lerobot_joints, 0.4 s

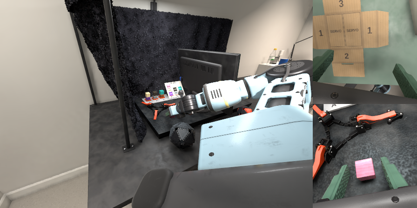R joints 93 125 -85 123 -143 38 84, 324 -695 805, 51 -54 -67, -73 -68 0, 58. L joints 148 48 -82 133 -64 109 -62, 355 223 946, 2 21 -98, 51 -84 -17, 110. Torso joints 261. Base. Head -69 27. Camera 190 -85 1190, 32 -83 -46, -93 -36 0
{"right_j1.pos": 93.3, "right_j2.pos": 125.1, "right_j3.pos": -85.0, "right_j4.pos": 122.9, "right_j5.pos": -143.0, "right_j6.pos": 38.5, "right_j7.pos": 83.8, "right_grip.pos": 53, "left_j1.pos": 148.4, "left_j2.pos": 48.3, "left_j3.pos": -81.7, "left_j4.pos": 132.8, "left_j5.pos": -63.5, "left_j6.pos": 109.5, "left_j7.pos": -62.5, "left_grip.pos": 100, "t1.pos": 260.9, "forward.pos": 0.0, "left.pos": 0.0, "turn_left.pos": 0.0, "pan.pos": -68.8, "tilt.pos": 27.4}

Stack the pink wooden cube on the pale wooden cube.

{"right_j1.pos": 93.3, "right_j2.pos": 125.1, "right_j3.pos": -85.0, "right_j4.pos": 122.9, "right_j5.pos": -143.0, "right_j6.pos": 38.5, "right_j7.pos": 83.8, "right_grip.pos": 19, "left_j1.pos": 148.4, "left_j2.pos": 48.3, "left_j3.pos": -81.7, "left_j4.pos": 132.8, "left_j5.pos": -63.5, "left_j6.pos": 109.5, "left_j7.pos": -62.5, "left_grip.pos": 100, "t1.pos": 260.9, "forward.pos": 0.0, "left.pos": 0.1, "turn_left.pos": 0.0, "pan.pos": -68.8, "tilt.pos": 27.4}
